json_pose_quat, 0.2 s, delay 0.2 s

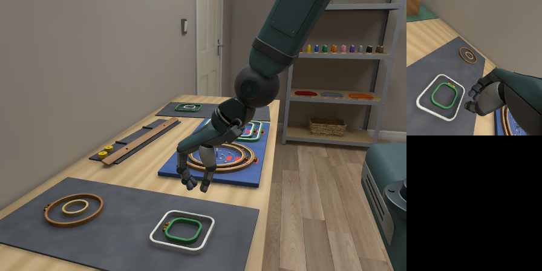R 142 492 94, 0 -2 -100, 19 98 -2, 13, tips 15 33 125, 21 61 125, 4 61 125. Base. Camera -386 319 400, 90 27 -34, 29 -96 0
{"arm": {"position": [0.142, 0.492, 0.094], "rotation": [0.001, 0.095, 0.995, -0.011], "gripper": 0.013, "thumb": [0.015, 0.033, 0.125], "index": [0.021, 0.061, 0.125], "middle": [0.004, 0.061, 0.125]}, "base": [0.000, 0.000, 0.000]}

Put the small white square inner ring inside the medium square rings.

{"arm": {"position": [0.079, 0.445, 0.095], "rotation": [-0.001, 0.039, 0.999, -0.017], "middle": [0.004, 0.061, 0.126]}}
